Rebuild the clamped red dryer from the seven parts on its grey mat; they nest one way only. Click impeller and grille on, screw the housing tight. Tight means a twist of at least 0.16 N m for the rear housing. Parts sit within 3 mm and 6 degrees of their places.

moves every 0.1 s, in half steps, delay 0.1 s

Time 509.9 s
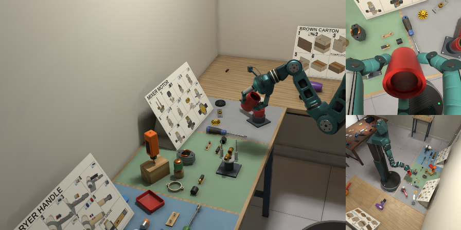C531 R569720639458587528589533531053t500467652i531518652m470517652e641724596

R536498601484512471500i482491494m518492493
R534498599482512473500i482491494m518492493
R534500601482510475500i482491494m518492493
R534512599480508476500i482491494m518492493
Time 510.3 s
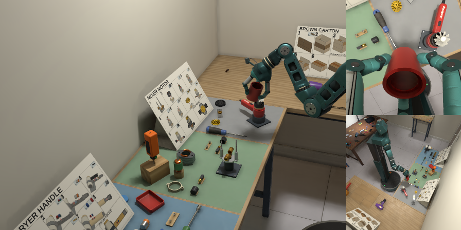C531 R577720661480596519597516520053t500467652i531518652m470517652e633714615

R535526593479508480500i482491495m518492494
R530542581483508485500i482491495m518492494
R523550566487506489500i482491494m518492494
R516546547492504493500i482491494m518492494
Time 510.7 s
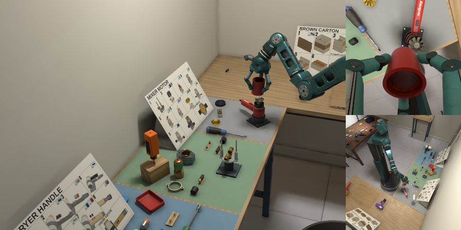C531 R585726681496600505599504512053t500467652i531518652m470517652e631703630

R512536531496502496500i482491494m518492494
R505520516498502498500i482491494m518492494
Ri482491494m518492494
R500500498i482491494m518492494
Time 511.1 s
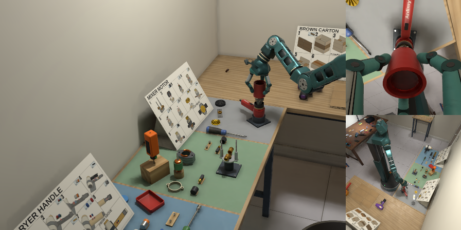C531 R588734688500600499599500510053t500467652i531518652m470517652e632700635

R500500498i482491494m518492494
Ri482491494m518492494
R502504498i482491494m518492494
R502510498i482491494m518492494
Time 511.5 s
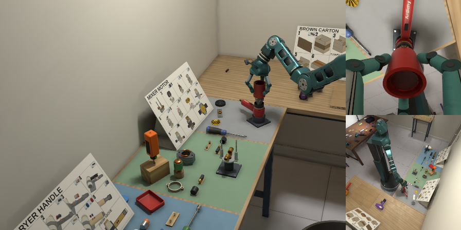C531 R588734688500600500600500510053t500467652i531518652m470517652e632700634

R502520498i482491494m518492494
R502530498i482491494m518492494
R500538500i482491494m518492494
R500540500i482491494m518492494
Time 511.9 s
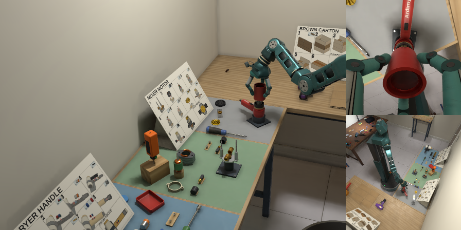C531 R588738688500600500599500510053t500467652i531518652m470517652e633701633

R500542500i482491494m518493494
R500540500i482491494m518493494
R500536500i482491494m518493494
R500528500i482491494m518493494
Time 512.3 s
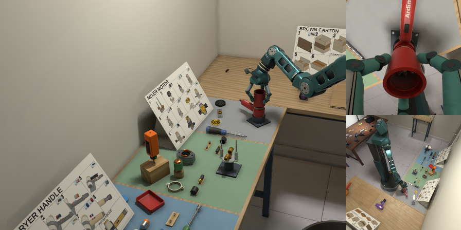C531 R588747688500600500600500510053t500467652i531518652m470517652e633703632

R500516500i482491494m518493494
Ri482491494m518493494
Ri482491494m519493494
Ri482491494m518493494
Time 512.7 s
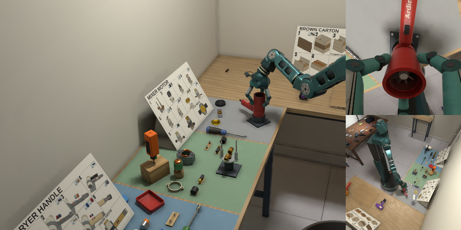C531 R588751688500600500600500510053t500467652i531518652m470517652e634704631

R500504498500506500500t500512496i483492494m518493494
R500504500500534500500t500511497i484493495m516494495
R500504500500564500500t500510497i485493495m515495495
R500504500500578500500i486494496m515495496
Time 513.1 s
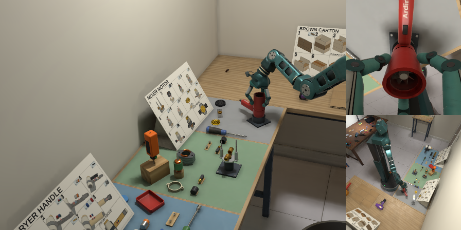C531 R588751688500600500600500500053t500466652i531518652m470517652e634705630

R500504500500582500500t500509497i486494496m514495496
R500504500500582500500i487494496m514496496
R500504498500576500500i487494496m514496496
R500504498500548500500i487494496m514496496
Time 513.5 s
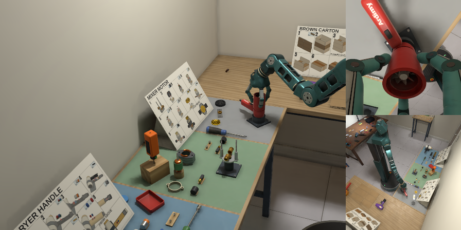C531 R588751688500600500583500444053t500466652i531518652m470517652e634710623

Ri487494496m513496496
Rt500508498i487494497m513496497
Ri487494497m513496497
Rt500506499i490496498m510497498
R500504498500498500500t500502499i497499499m503499499
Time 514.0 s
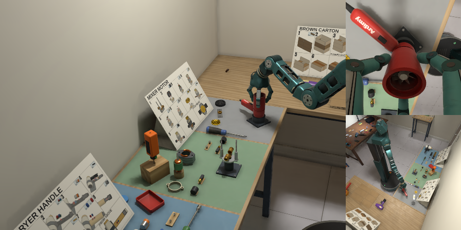C531 R588751689500600501569501428053t500466652i531518652m470517652e633711621

R500504498500496500500t500499500i501500500m499500500
R500504498498496500500
R500504498498488500500t500498500i501501500m499501500
R500502500500456500500t500498500i502501500m498501500
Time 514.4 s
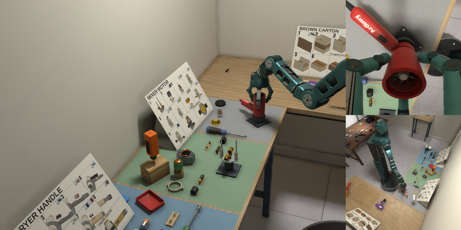C531 R588751688500600500573500432057t500464652i533519652m468518652e633711621

R500500500500424500500t500496500i504502500m496502500
R500498500500408500500
R500498500500406500500t500497500i501501500
R500500500500406500500
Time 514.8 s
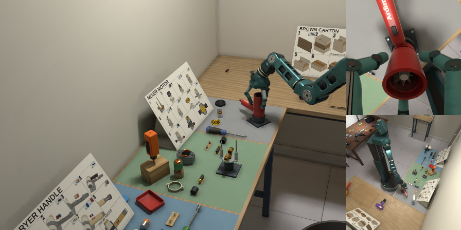C531 R588751688501600500598499479064t500460652i536521652m465520652e634708626

R500500502500404502500
R500500502498404502500t500499500
R500498500498406500500
R500498500500406500500
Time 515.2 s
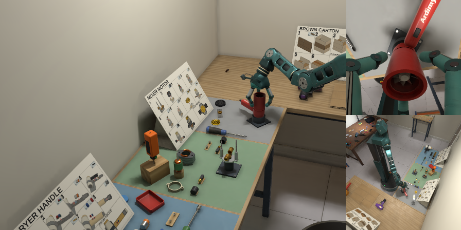C531 R588752688500600500587500549065t500459652i536521652m465520652e632699635

R500498500500412500500
R500498498500444500500
R500498498500480500500
hold
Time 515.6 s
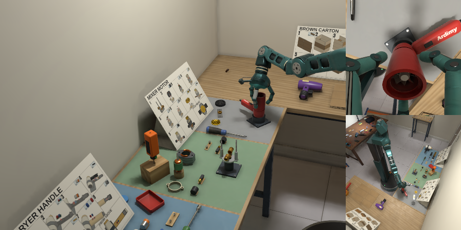C531 R588751688500600500552500586066t500459652i536521652m465520652e626685644

R500500500
hold
Rt500503500i498499500m502499500
R500500500500502500500t500505500i496498500m504498500
R500500500500504500500i496498500
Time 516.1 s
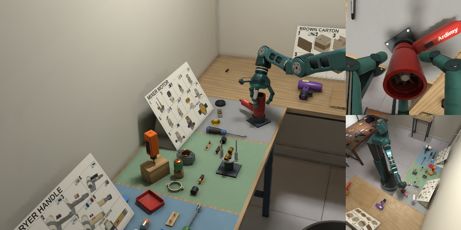C531 R588751688500600500552500586065t500459652i536521652m465520652e626684644

R500500500500506500500t500505500i496498500m504498500
R500500500500512500500t500505500i496498500m500500501
R500502500500544500500t500505500i501500500m499500500
R500502500500578500500t500501499i498499499m503498499
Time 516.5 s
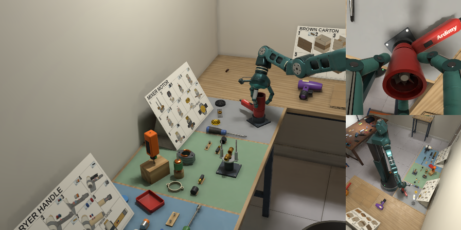C531 R588751688500600500556500583057t500465653i532519653m467519653e627686643

R500500500500592500500t500504498i493496498m509495497
R500500500500594500500t500507497i488493496m512493496
R500500500500596500500t500508498i487493497m512493497
R500500500502596500500t500508498
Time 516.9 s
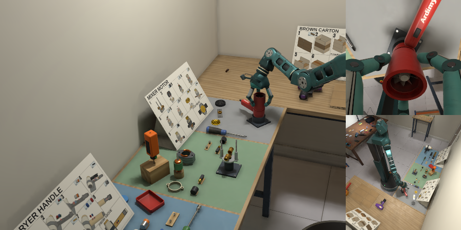C531 R588752688501600500594500533054t500466652i531518652m469518652e632700635

R500500498502596500500m511494497
R502500498502596500500
R502500498500594500500
R500500498500588500500
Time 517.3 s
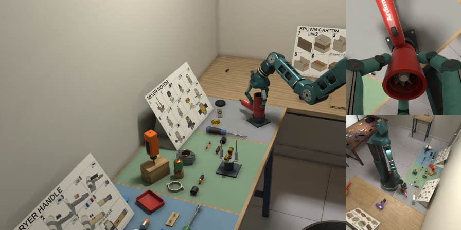C531 R588752688500600500593500462054t500466652i531518653m469518652e634709625

R500500498500556500500
hold
hold
hold
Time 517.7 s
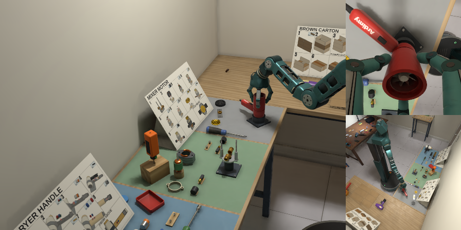C531 R588752689500600500569500428054t500467652i531518653m469518652e633711621

R500500498500498500500t500504499i494497498m506497498
R500500498500496500500t500499500i499500500m501500500
R500500498500494500500i501500500m499500500
R500500498500488500500t500498500i501501500m499501500
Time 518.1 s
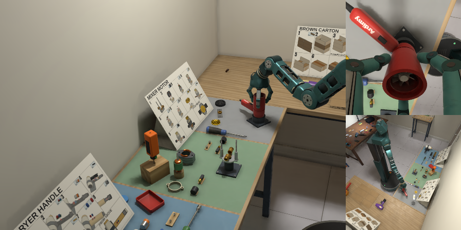C531 R588752689500600500571500429056t500465652i532519653m468518652e633711621

R502500498500456500500t500498500i502501500m498501500
R500500498500424500500t500498500i502501500m497502500
R500500500500408500500t500495500i503502500m497502500
R500498502500404500500i502501500
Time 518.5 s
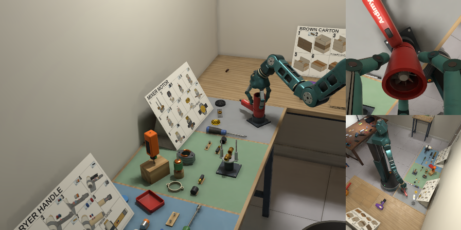C531 R588752688500600500593500462061t500463652i534520653m466520652e634710623

R500498502500404500500
R500500500498406500500
R500500500498406500500
R500498500500406502500
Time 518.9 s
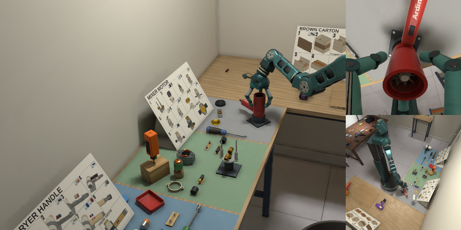C531 R588752688501600500595499532066t500459652i536521653m465520652e633702633

R500498502500404502500
R500498500500412500500
R500498498498444500500
R500500498
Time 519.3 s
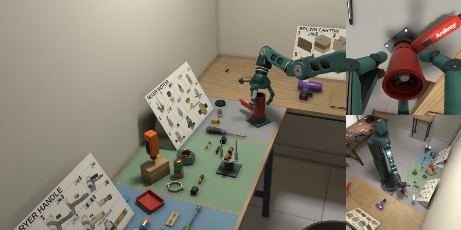C531 R588752688500600500555500584066t500459652i536521653m465520652e627687643

hold
hold
R500500500502502500500t500502500i497498500m502499500
R500500502502504500500t500504500i495497500m504498500
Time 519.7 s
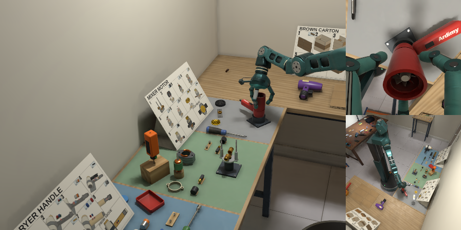C531 R588751688500600500552500585066t500459652i536521653m465520652e626684645

R500500500500506500500t500504500
R500500500500514500500t500504500i495497500m504498500
R500502500500544500500t500504500i499500499m504498500
R500502500500576500500t500504500m501500500
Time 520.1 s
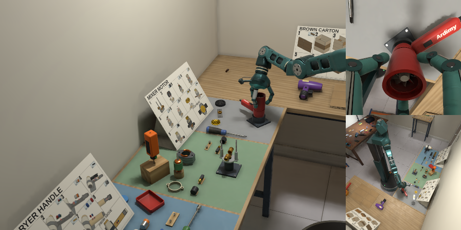C531 R588752688500600501560500580057t500463652i532518653m467519653e627686643

R500500498500592500500t500499500i498499499
R500500498500596500500t500503499i493496498m505497498
R500500500500596500500t500506498i489493497m510494497
R498502500500594500500t500509497i487492496m512493496
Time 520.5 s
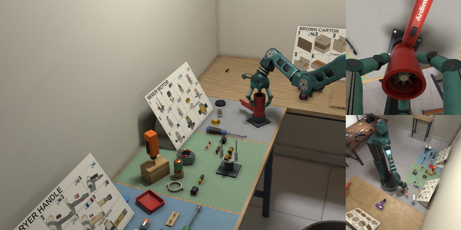C531 R588752688501600500599500515055t500465652i531518652m469518652e633703632

R498502498502594500500t500508498
R500500498502596500500
R500500498500596500500
R498500500500588500500
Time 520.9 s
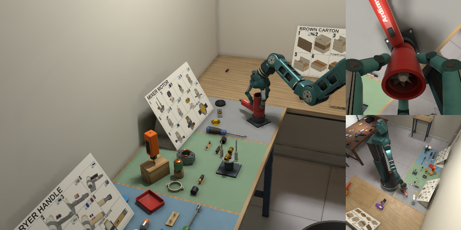C531 R588752688500600500589500455054t500465652i531518652m469518652e634709625

R498500500502556500500m511494497
hold
hold
hold
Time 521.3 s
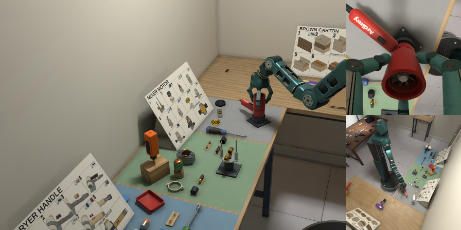C531 R588752689500600500569500428054t500466652i531518652m469518652e633711621

Rt500504499i494496498m506497498
R498500498500496500500t500499500i499500500m501500500
R500500498500494500500i501500500m499500500
R500500498500488500500t500498500i501501500m498501500
R500502500500456500500t500498500i501501500m498501500
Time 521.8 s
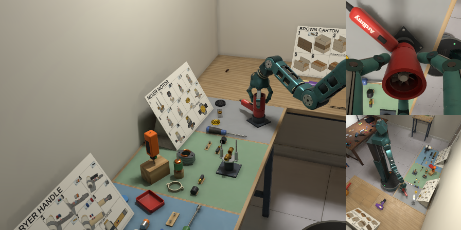C531 R588752688500600500571500430056t500464652i532519652m469518652e633711621

R500502500500424500500t500497500i502501500m497502500
R500500500500408500500t500497500i502501500
R500498500500404500500i502501500
R500498502500404500500
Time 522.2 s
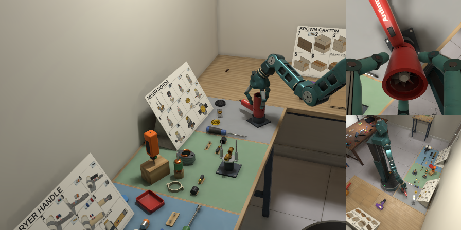C531 R588752688500600500598500480063t500461652i535520652m466520652e634707628

R500500502500406500500t500499500
R500500500498406500500
R502498500498406500500t500499500
R500498502500406500500m499501500
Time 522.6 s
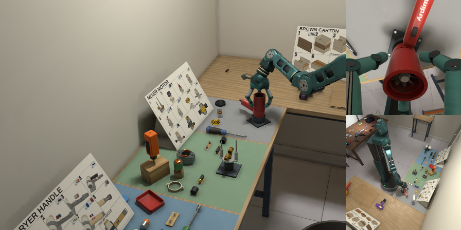C531 R588752688500600500591499541064t500460652i535520652m465520652e632699635

R500500500500412500500
R498498498498444500500
R500498498498480500500
hold
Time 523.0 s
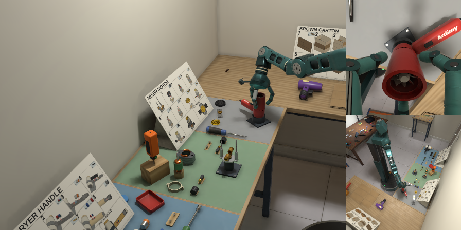C531 R588752688500600500553500585065t500459652i536521652m464521652e626684644

hold
R500500500500504500500t500502500i498499500m502499500
R500500500502506500500t500504500i496498500m504498500
R500500500502506500500
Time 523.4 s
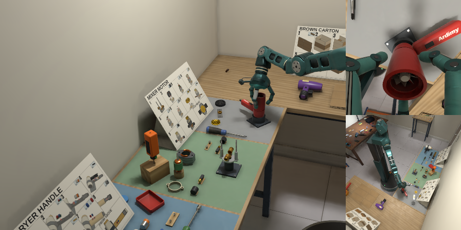C531 R588752688500600500553500585065t500459652i535520652m464521652e626684645

R500500500500512500500t500504500i496498500m504498500
R500500500500542500500t500504500i500500501m504498500
R500502500500576500500t500504500i501500500m499500500
R500502500500592500500t500499500i499499500m501500500
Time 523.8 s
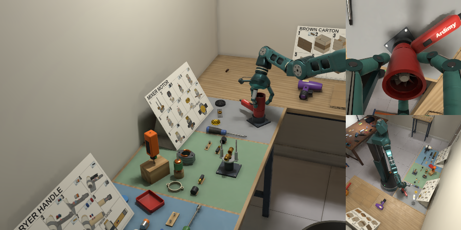C531 R588752688500600500565499576057t500464652i532519653m468519652e628689642

R498500500500596500500t500503499i494496498m505497499
R500500500500596502500t500506498i489494497m510494497
R500502498502594502500t500509498i488493497m512493497
R500502498502594500500i489493497
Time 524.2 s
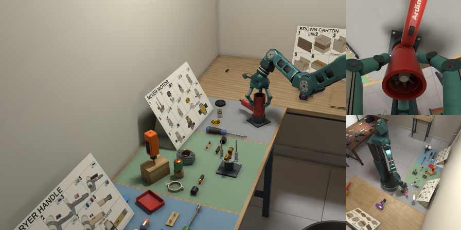C531 R588752688500600500599500515055t500465652i531518652m469518652e633703632

R500500498500596500500
R500500498500596500500m510494497
R500502498500588500500
R498500498500554500500
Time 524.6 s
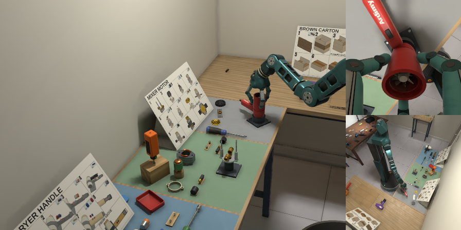C531 R588752688500600500585500447054t500466652i531518652m469518652e634710623

R498500498500520498500
R498500498500504498500
hold
hold
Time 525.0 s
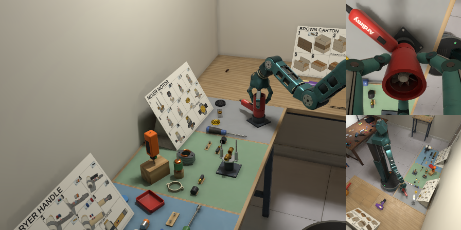C531 R588752689500600500569501427054t500466652i531518652m469518652e633711621

R500500498500496500500t500505499i491495498m508495498
R500500498500494500500t500502499i497498499m503498499
R500500498500494500500t500499500i501500500m499500500
R500502498498488500500t500499500i501501500m499501500
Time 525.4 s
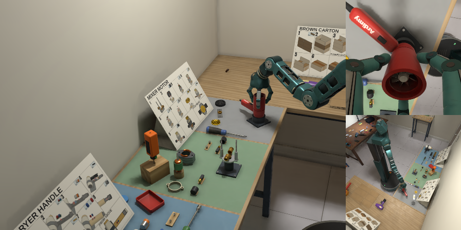C531 R588752688500600501571501429055t500465652i532518653m469518652e633711621

R500502498498458498500t500498500i501501500m498501500
R500500498500424498500t500498500i502501500m498501500
R500500500500408500500t500496500i503502500m497502500
R500498502500404502500i503502500
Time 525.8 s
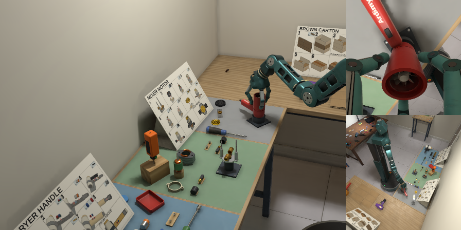C531 R588752688501600500596499471061t500462652i535520653m466519652e634708625

R500500502500404502500i502501500
R500500502500404500500
R500498500500406500500t500499500
R500498500498406500500
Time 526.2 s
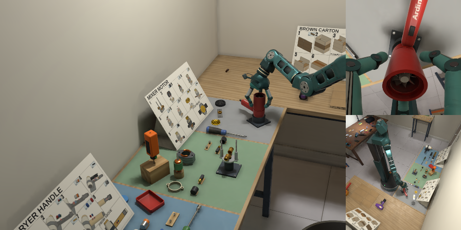C531 R588752688500600501595499533065t500460652i536521653m465520652e633702633

R500500500498406500500
R500498500500412500500
R500498498500444500500
R500498498498480500500
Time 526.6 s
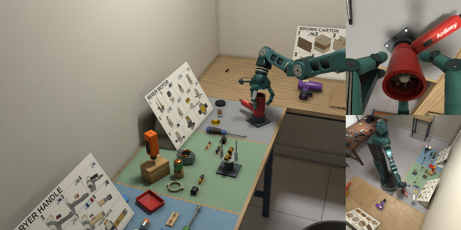C531 R588752688500600501555500584066t500459652i536521653m465520652e627687643

hold
hold
R500500502502504500500t500502500i497498500m502499500
R500500502502506500500t500505500i495497500m504498500
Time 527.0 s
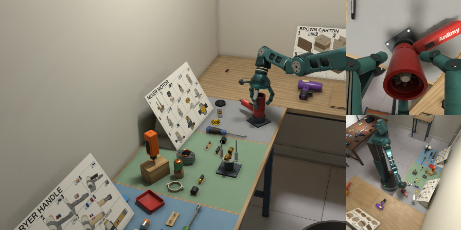C531 R588752688500600500552500585066t500459652i536521653m465520652e626684645

R500502500500506500500
R500502500500512500500t500505500i495497500m504498500
R500500500500542500500t500505500i499500500m500500501
R500500500500576500500t500505500m499500500
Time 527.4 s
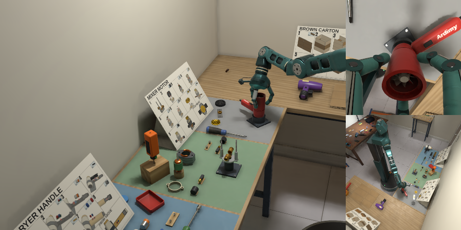C531 R588752688500600501560500580057t500464652i532518653m468519653e627686644

R500502498500592500500t500502499i495497498m505497498
R500502500500596500500t500505498i490494497m510494497
R500502500500596500500t500508497i486492495m513493496
R500500500502596500500m511494497
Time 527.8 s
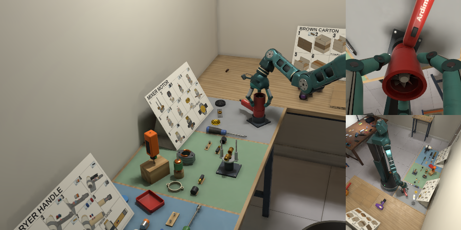C531 R588752688501600500597500524055t500465652i531518652m469518652e632700635

R500500498502596500500i487493496
R500500498500594500500
R500500498500594500500
R500500498502590500500
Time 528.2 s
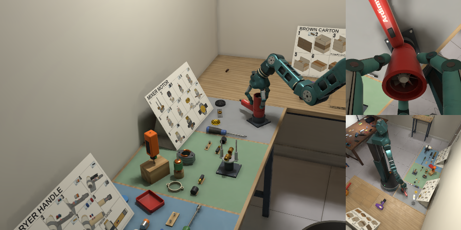C531 R588752689500600499589500455054t500466652i531518652m469518652e634709625

R500500498502556500500
hold
hold
hold
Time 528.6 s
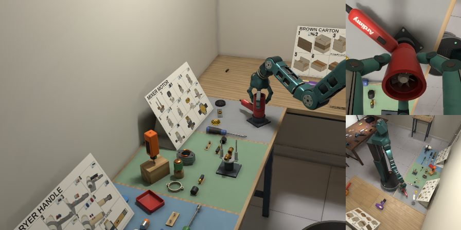C531 R588752689499600500569501428054t500466652i531518652m469518652e633711621

Rt500504499i494496499m505497499
R500500498500496500500t500499500i499500500m501500500
R500500498500494500500i501500500m499500500
R500500498500488500500t500498500i501501500m498501500
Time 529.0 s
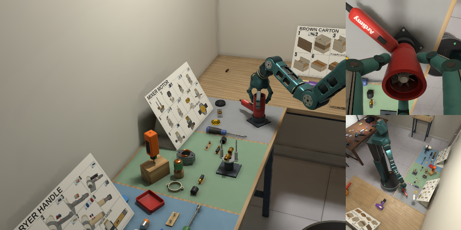C531 R588752689500600500571501429056t500464652i532518653m469518652e633711621

R500500498500456498500t500498500i501501500m498501500
R500500498500424500500t500498500i502501500m497502500
R500500502500408500500t500497500i503502500
R500500502500404500500
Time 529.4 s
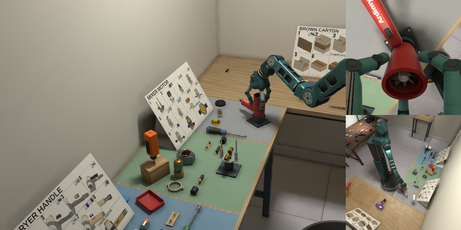C531 R588752688500600500593500462061t500462652i534520653m466520652e634710623

R500498502500406500500i501501500
R500498500498406500500t500499500
R500498500498404500500t500499500
R500500500500404502500m499500500
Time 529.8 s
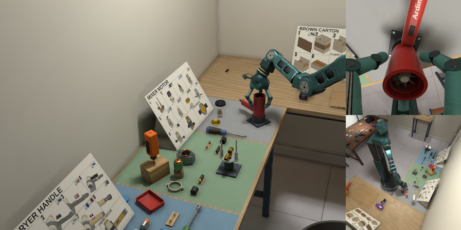C531 R588752688501600500595499532065t500460652i536521653m465520652e633702633

R500500502500406502500
R500498500500412500500
R498496498498444500500
hold
